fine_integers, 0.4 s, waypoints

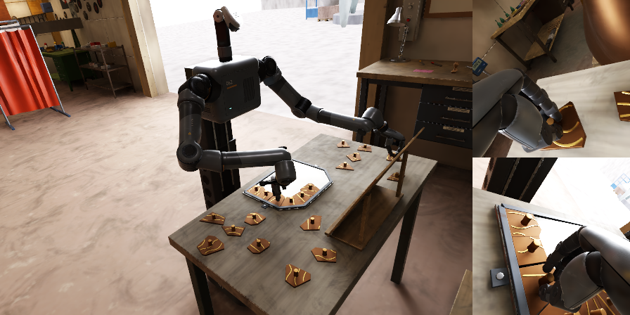R 394 -100 38, -6 5 -100, -74 66 8, 15, tips 16 30 123, 25 63 125, 6 60 124, -13 42 58. L 653 476 68, 7 4 -100, -79 -60 -8, 4, tips 17 -34 123, 24 -53 125, 6 -55 124, -13 -40 59. Base. Camera 1073 -907 802, -66 58 -47, 70 71 -10
39372,-10027,3755,12685,-28313,-1091,1534,1633,2987,12295,2499,6344,12488,560,5999,12394,-1343,4169,5762,65321,47601,6766,-27554,13639,-774,404,1653,-3371,12298,2401,-5308,12490,560,-5540,12405,-1328,-4037,5902,0,0,0

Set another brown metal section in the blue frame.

39285,-10674,6651,11860,-28704,-1101,2043,1634,2903,12296,2520,6552,12461,560,6598,12496,-1335,4029,6519,61813,41281,7863,-23821,19636,-908,0,1858,-4952,11719,2303,-4420,12154,560,-4833,12049,-1325,-4086,5791,-8,2,0
